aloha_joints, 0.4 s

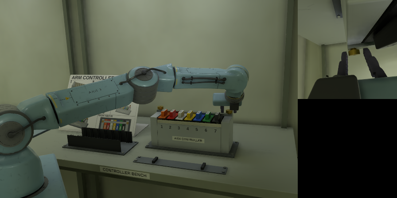R joints -10 78 -56 30 69 86 78, 858 87 157, 39 53 -75, -81 59 0, 36. Torso joints 583. Camera 124 -851 482, 36 90 -23, 92 -38 -5
[-0.169, 1.359, -0.971, 0.517, 1.209, 1.493, 1.366, 0.50, 0.583]

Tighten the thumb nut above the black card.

[-0.152, 1.362, -0.930, 0.516, 1.230, 1.520, 1.274, 0.00, 0.583]
